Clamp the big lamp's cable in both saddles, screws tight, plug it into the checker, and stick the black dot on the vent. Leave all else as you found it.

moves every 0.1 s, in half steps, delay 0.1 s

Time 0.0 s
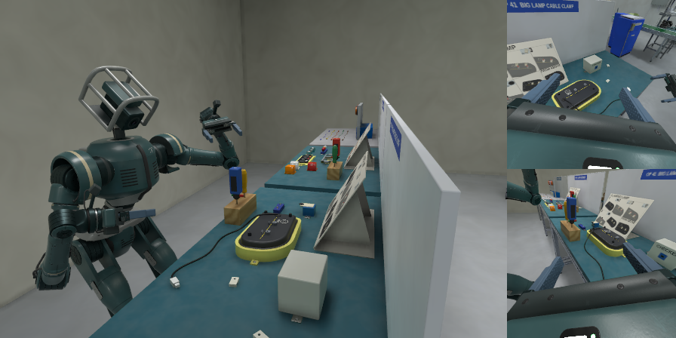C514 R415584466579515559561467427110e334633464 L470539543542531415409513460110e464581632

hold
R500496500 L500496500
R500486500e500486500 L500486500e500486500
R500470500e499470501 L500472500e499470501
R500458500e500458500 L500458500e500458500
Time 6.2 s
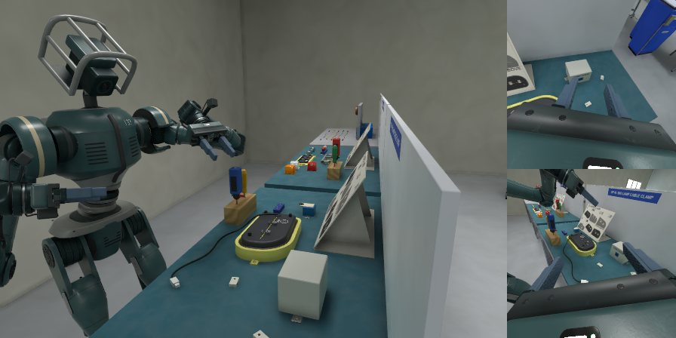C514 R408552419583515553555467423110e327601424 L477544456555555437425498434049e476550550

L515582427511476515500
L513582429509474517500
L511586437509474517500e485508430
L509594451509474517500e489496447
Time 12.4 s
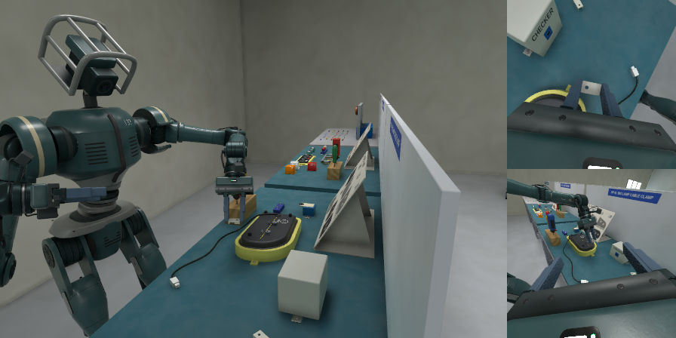C514 R408552418583515553555467423110e327601424 L480589460495586449400500509034e476545562

L500496533500540500500
L500500533500538500500
L500502533500536500500
L500500533500534500500
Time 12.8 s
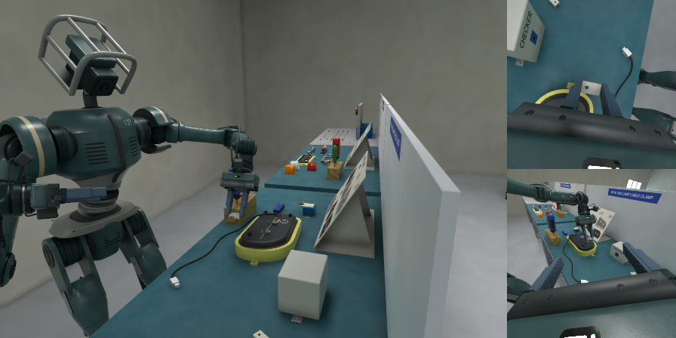C514 R408552418583515553555467423110e327601424 L480588468480586453408500539034e475545567

L500500524500526500500
L501500514500516500500
L500500506
hold
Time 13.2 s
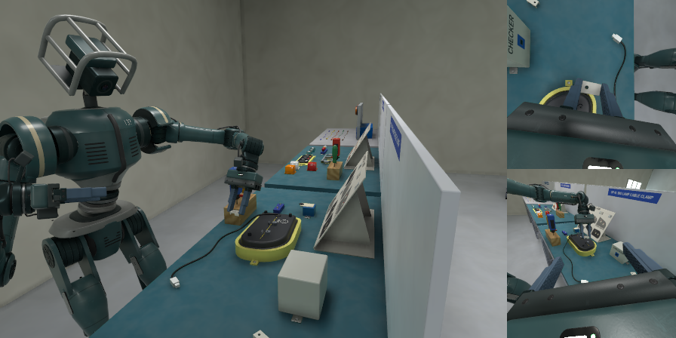C514 R408552418583515553555467423110e327601424 L481588472473586457416501554034e475545568

hold
hold
B501502501
B503506504
B505512508
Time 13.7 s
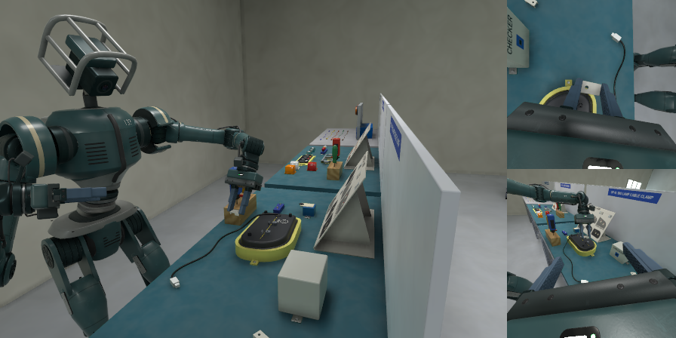C514 R409552419583515553555467423110e328601424 L481588472473586457416501554034e476545569

B507518513
B509524517
B511529520
B513532523
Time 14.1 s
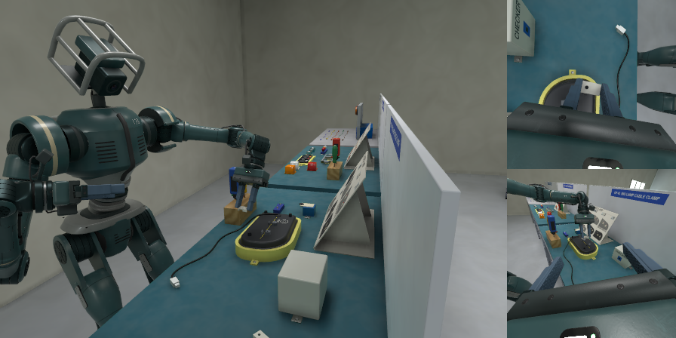C514 R417552425582515556557467425110e336601427 L488588481475586456414501551034e479545576

B514535525
B514536525
B514536525
B514535525
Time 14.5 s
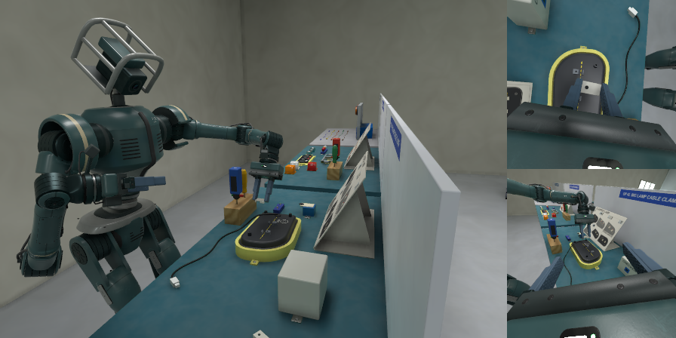C514 R438552440577515562563467430110e360601437 L504588502478586454410501544034e488545599

B513533524
B512530521
B510526518
B508521515
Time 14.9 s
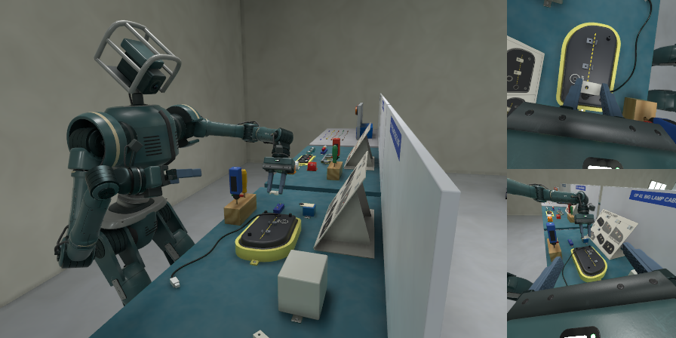C514 R455552454572515567568467434110e376601445 L516588520481586453407500538034e494545615

L499500499 B506515511
B504508506
hold
hold
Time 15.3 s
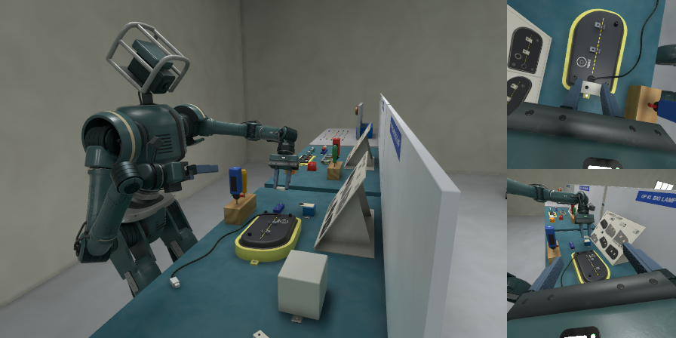C514 R461552460570515569570467436110e381601448 L521588528482586452406500535034e495545620

hold
hold
hold
R500510506497498503460 L497502492
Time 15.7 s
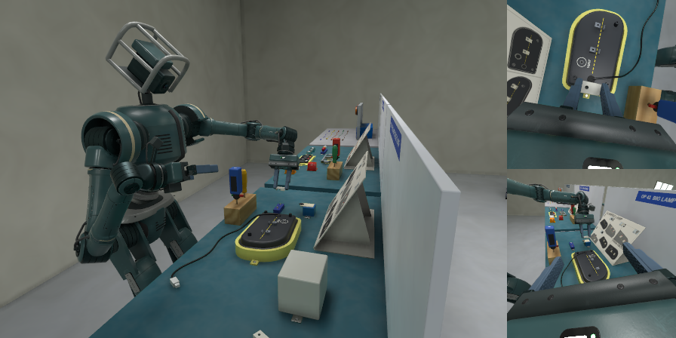C514 R461552460571515569570467436110e381601448 L521588527483586452406500535034e495545620

R499524516493498507460 L492504479
R500546530488494513460 L482508460
R499564543483492519460 L477512444
R500580551480490522460 L474514436
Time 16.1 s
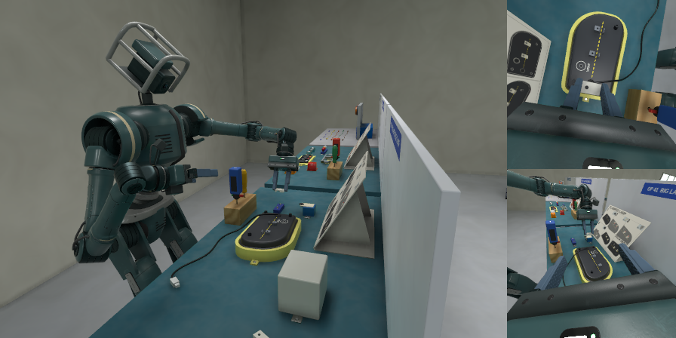C514 R461559465567524570574468440087e378601448 L518589522482586452406500535034e497546615

R500588554477490525460 L476512437
R500588557476490527460e492498500 L481508453
R498588555477490528466e499500499 L489506471
R498588555477488528500e504500498 L495502487501500499500
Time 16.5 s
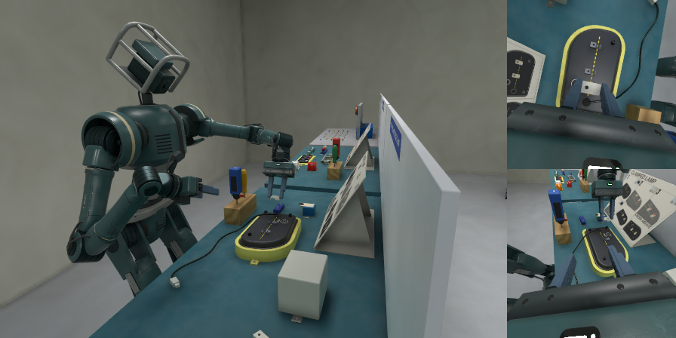C514 R461578476555547569583474451051e375601449 L514591510482586452406500535034e500548607

R497588554476488527500e511500497
R497586554476490527500e518502501
R498586552476490527500e526506504
R500586554477488525500e533506508
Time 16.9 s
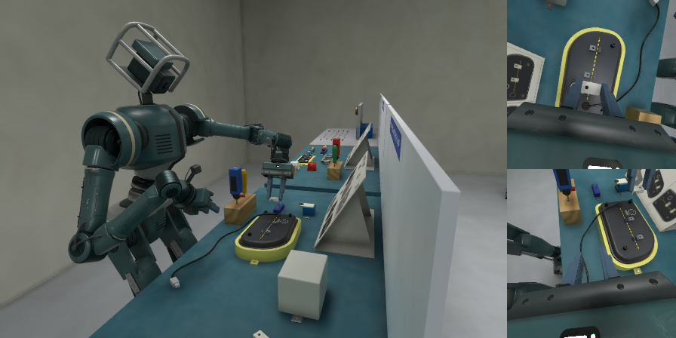C514 R461594487540566564590483461030e377601449 L513591509483587453406501535034e500548606

R498584552477488525500e536508514
R497578548479490524500e538508518
R496568543480492522500e536508519
R499550531485494516500
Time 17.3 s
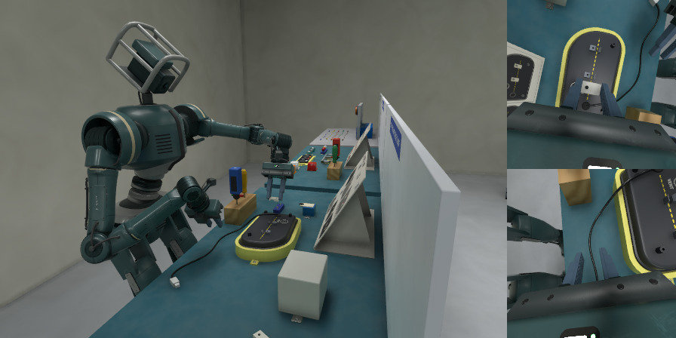C514 R461612498522581554595495470030e384603451 L513591509483587453406501535034e500548607

R499532518491496510500
R498514509
R499504504
hold
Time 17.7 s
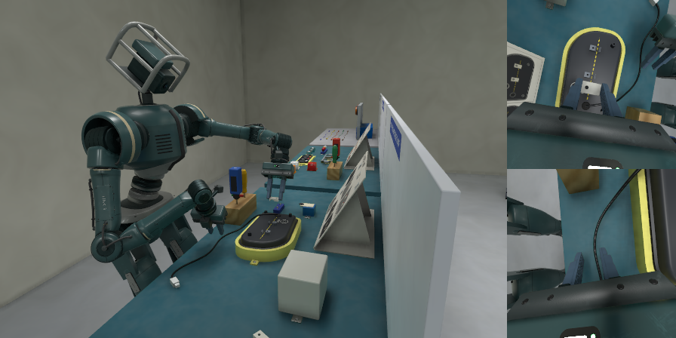C514 R460620502512587548596501473030e389603454 L513591509483587453406501535034e500548607

hold
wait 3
R503508497500500500492
R506518497
R506526497
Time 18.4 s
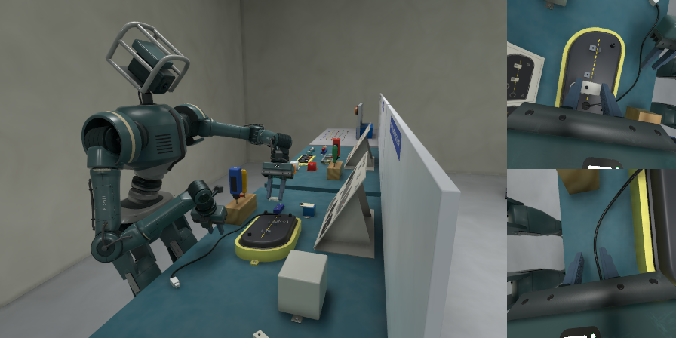C514 R461621502513587548596501473023e388603454 L513591509483587453406501535034e500548607

R506530497
R504526498
R501518499
R500508500
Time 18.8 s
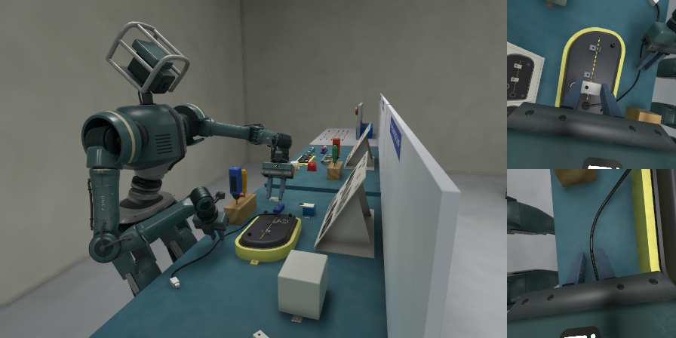C514 R462627502512587548596501474022e387603453 L513591509483587453406501535034e500548607

R500504500
hold
R500500500500500500478
hold
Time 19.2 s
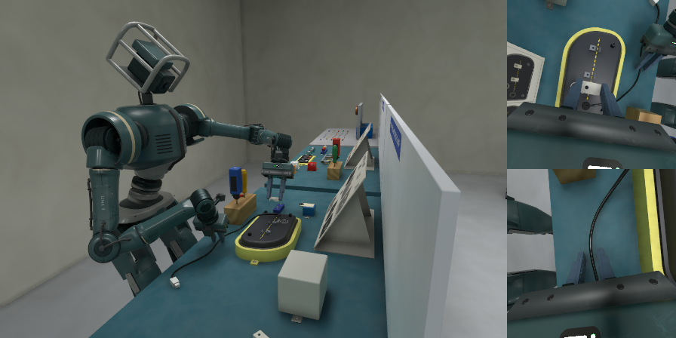C514 R462627502513587548596501473022e387603453 L513591509483587453406501535034e500548607

hold
hold
hold
hold
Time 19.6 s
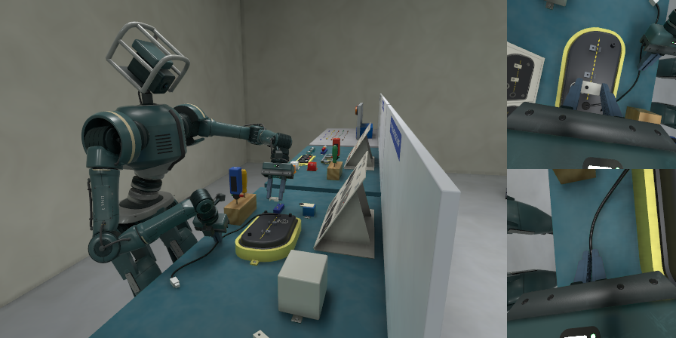C514 R462627502513587548596501473004e387603453 L513591509483587453406501535034e500548607

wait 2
R503490497
R505476491497502500500e513500501
R513454482e531494490
R520436475496502502500e551480462
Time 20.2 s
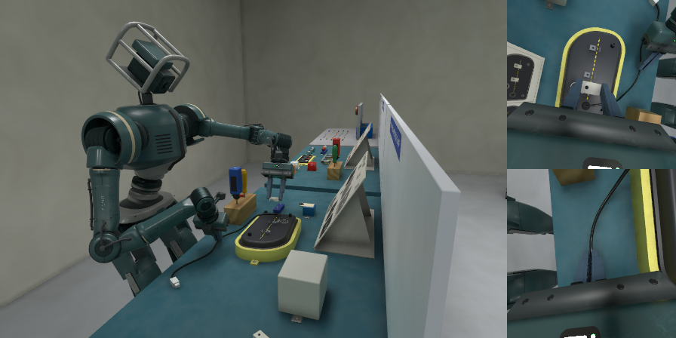C514 R462625501513587547596501473004e388603453 L513591509483587453406501535034e500548607

R524422468493504502500e569460433
R528414463492504503500e575442420
R533416457492504503500e575428417
R540428447492504503500e567420420
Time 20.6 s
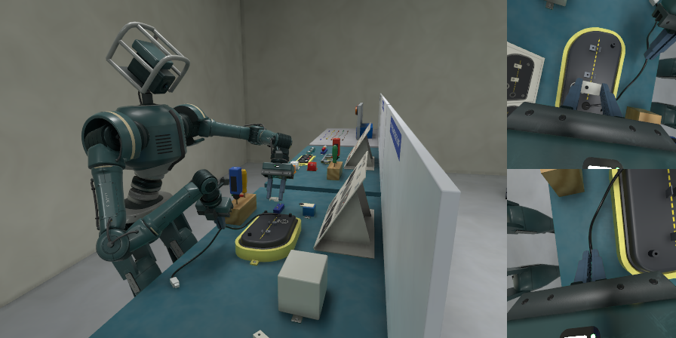C514 R467609495513589543596500470004e401596442 L513591509483587453406501535034e500548607

R551450435492506503500e550420430
R560470425492506503500e537436453
R565490419492506503500
R564504418493504502500
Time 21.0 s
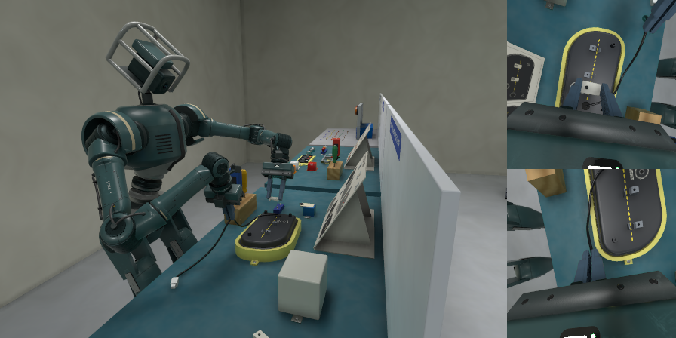C514 R479597479512592536594501466004e414578427 L513591509483587453406501535034e500548607

R559510423493504502500
R552510434493504502500
R539508454494504500500
R524506470496502499500
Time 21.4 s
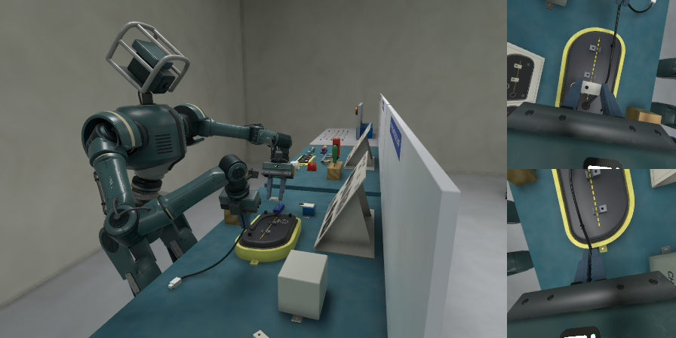C514 R491599464511594532593501464004e418574425 L513591509483587453406501535034e500548607

R511502485
hold
hold
hold
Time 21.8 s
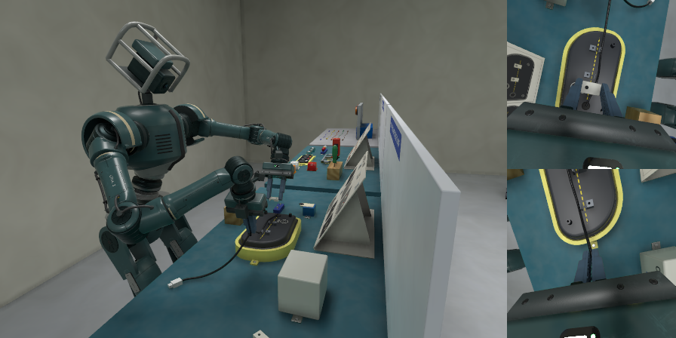C514 R493599461512595530593500463004e418573425 L513591509483587453406501535034e500548607

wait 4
R499502499
R498502496
R498502493
R498502493503500500500
R497504492
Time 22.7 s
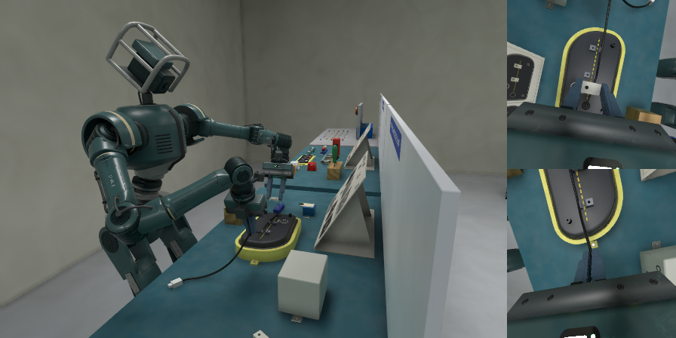C514 R493600460512594531593500463004e418573425 L513591509483587453406501535034e500548607

R497504492
R497504492501500499500
R497504492
R495504490503500500500
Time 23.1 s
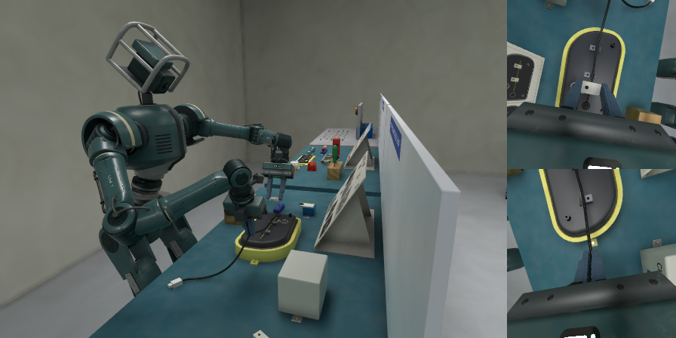C514 R492601459513594532593500463004e416574424 L513591509483587453406501535034e500548607

R497504489
R496504486501502499500
R500498500499500501500
hold
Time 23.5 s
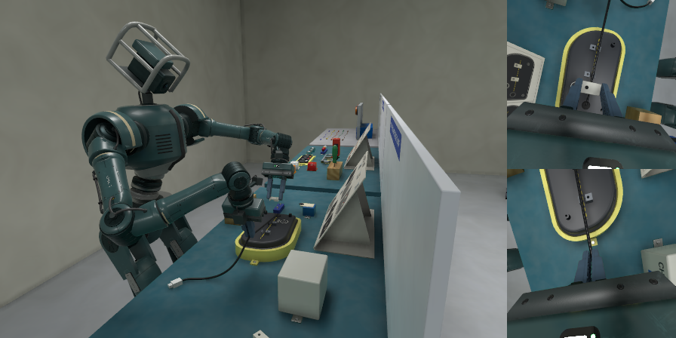C514 R492601458513593534593500463004e415574423 L513591509483586453406501535034e500548607

R500496500497500500500
hold
hold
hold
